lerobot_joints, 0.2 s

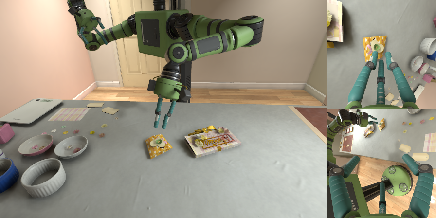R joints 66 34 -33 116 -77 87 3, 407 -19 301, -1 78 -63, 96 -17 -22, 102. L joints 53 91 -63 118 -116 60 142, 459 444 83, 48 12 -87, 83 26 50, 22. Torso joints 631. Camera 753 814 412, -56 -66 -50, -74 67 -4
{"right_j1.pos": 65.6, "right_j2.pos": 34.1, "right_j3.pos": -32.9, "right_j4.pos": 115.7, "right_j5.pos": -76.7, "right_j6.pos": 87.1, "right_j7.pos": 2.7, "right_grip.pos": 100, "left_j1.pos": 52.7, "left_j2.pos": 91.5, "left_j3.pos": -62.8, "left_j4.pos": 118.1, "left_j5.pos": -116.5, "left_j6.pos": 59.6, "left_j7.pos": 142.2, "left_grip.pos": 22, "t1.pos": 630.9}

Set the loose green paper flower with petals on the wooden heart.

{"right_j1.pos": 65.7, "right_j2.pos": 34.1, "right_j3.pos": -33.0, "right_j4.pos": 115.6, "right_j5.pos": -76.7, "right_j6.pos": 87.1, "right_j7.pos": 2.7, "right_grip.pos": 100, "left_j1.pos": 55.3, "left_j2.pos": 94.9, "left_j3.pos": -59.1, "left_j4.pos": 131.6, "left_j5.pos": -120.7, "left_j6.pos": 72.9, "left_j7.pos": 152.5, "left_grip.pos": 22, "t1.pos": 630.8}
